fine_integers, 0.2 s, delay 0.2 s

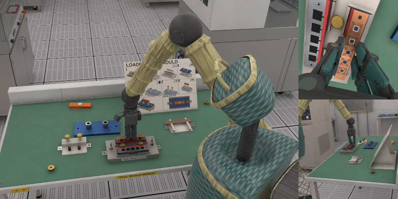R 674 -127 77, 0 0 -100, 81 -58 0, 24. Base. Camera -223 731 1122, 56 -61 -56, -73 -69 3
67358,-12672,7664,-27925,-14373,-25,2357,0,0,0

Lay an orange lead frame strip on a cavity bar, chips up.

67385,-12830,6399,-27924,-14372,-27,1896,4,0,1
